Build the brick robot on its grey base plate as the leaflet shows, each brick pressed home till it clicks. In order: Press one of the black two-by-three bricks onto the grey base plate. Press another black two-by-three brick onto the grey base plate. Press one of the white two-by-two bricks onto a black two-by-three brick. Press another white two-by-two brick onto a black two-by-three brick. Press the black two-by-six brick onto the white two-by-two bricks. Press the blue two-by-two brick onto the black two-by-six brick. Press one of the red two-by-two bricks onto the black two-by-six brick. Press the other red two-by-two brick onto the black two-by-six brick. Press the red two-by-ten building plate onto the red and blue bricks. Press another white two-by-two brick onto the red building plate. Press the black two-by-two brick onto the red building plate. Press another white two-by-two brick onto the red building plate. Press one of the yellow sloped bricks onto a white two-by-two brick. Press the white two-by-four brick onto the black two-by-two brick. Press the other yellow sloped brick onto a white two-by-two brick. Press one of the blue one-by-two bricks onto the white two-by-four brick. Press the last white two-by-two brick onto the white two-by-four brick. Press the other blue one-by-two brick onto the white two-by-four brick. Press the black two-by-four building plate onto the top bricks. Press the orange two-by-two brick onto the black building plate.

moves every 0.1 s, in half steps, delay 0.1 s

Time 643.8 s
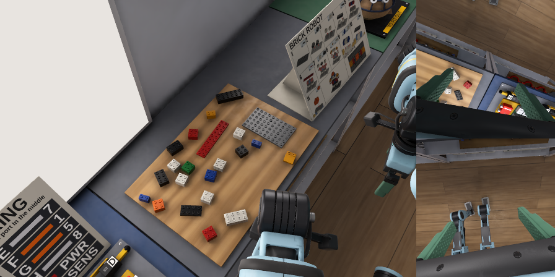C556 R595694345500600501547499588110e626665410 L522686297500600500453500412110e516645221

hold
B503498499
B511494496
B521487491
B531480487
B540475484
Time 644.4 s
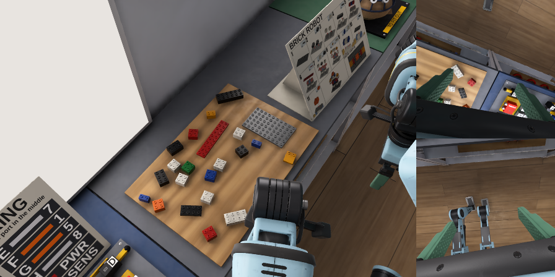C556 R593693351500600501548499588110e625665415 L519685305499600501451500413110e513645227

B547471482
B551469480
B552467479
B552467478
B551467479
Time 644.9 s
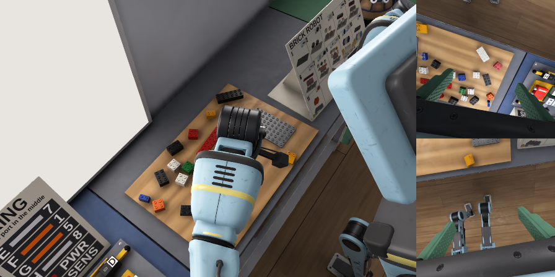C556 R583694383500600501555499584110e621665442 L506686342500600500445500417110e496645263

B547470481
B541474483
B534480486
B524486490
B514491494
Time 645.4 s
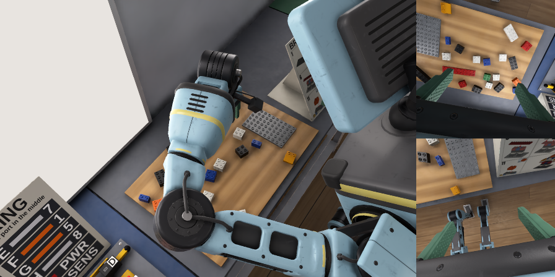C556 R578694411500600500560499580110e620665469 L498686376500600500440500420110e482645299

hold
hold
hold
hold
hold
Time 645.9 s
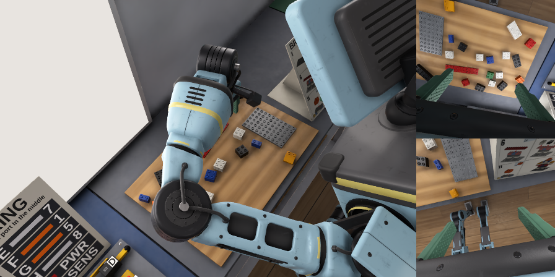C556 R578694413500600501561499579110e620665472 L498686378500600501439500421110e480645304

hold
hold
hold
E505507
E513519
E518527
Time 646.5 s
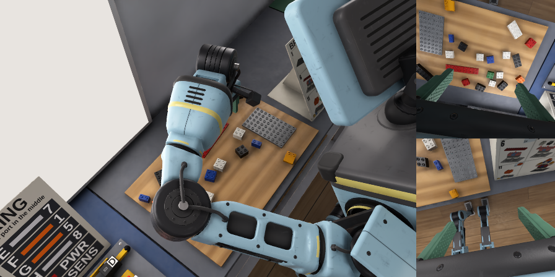C556 R578694413500600501561499579110e620665472 L498686378500600500439500421110e480645304

E515522
hold
hold
hold
hold
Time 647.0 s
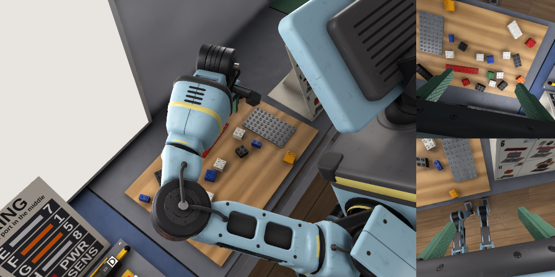C556 R578694413500600501561499579110e620665472 L498686378500600500439500421110e480645304

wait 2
R504504511500498500500e520496504 L493510499500496500500
R506510526500496500500e544488506 L483520499500490500500
R511518543500494500500e567488507 L472534499500482500500
R516524558500492500460e584496506 L464544499500476500460
R520528569500490500460 L454554498500470500460
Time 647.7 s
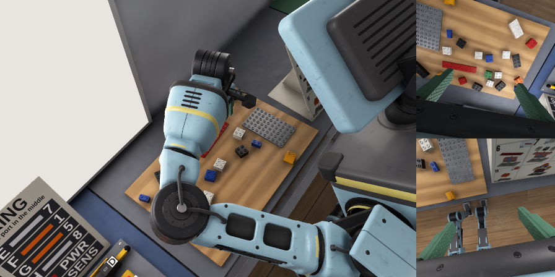C556 R579696419501600501558499581110e629663473 L494690378500600500445500416110e479647303

R523530578502488501460 L447562497500466500460
R522532576502488501460 L444566497500464500469
R518528568500490500467 L447566497499464502500
R514520551500492500500 L447566497499466502500
R511514533 L444566497500466500500
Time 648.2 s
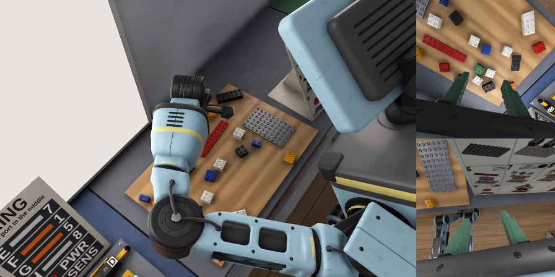C556 R584704439500600500550500587045e651668472 L480707377500600500475500403058e477656301

R504508517 L444566497502464501500
L446564496502466501500e497524503
R500500500 L447564497500466500500
L446564499499464502500
R500500500500498500500 L444566497500464503500
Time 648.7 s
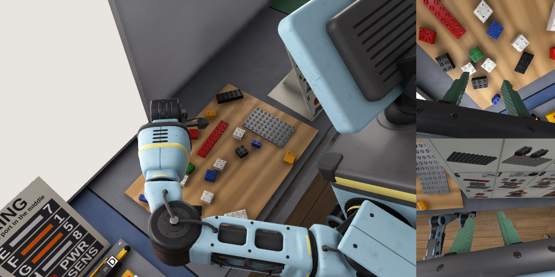C556 R586706443500600500548500588041e655669472 L464727377501600500512500401058e476666302

R500500500 L447564497502466501500
L454556498502470501500
L462546499502476501500
L472534499500482500500
L482524500500488500500
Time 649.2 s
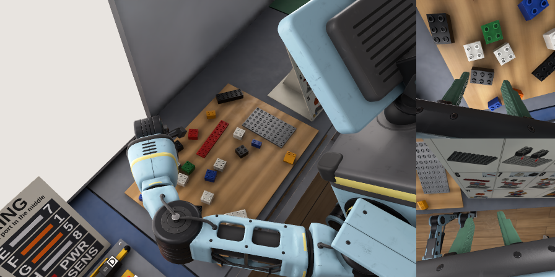C556 R586706443500600500547500588041e655669472 L451742376500600500539500408058e477674306

L492510501
hold
hold
L500508500499498502500
L502518501499496502500
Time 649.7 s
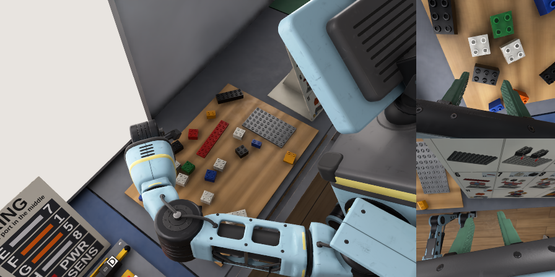C556 R586706443500600500547500588041e655669472 L449745376500600500543500410058e477674306

L502526501
L500526500
L500520500
L500512500
L500506500
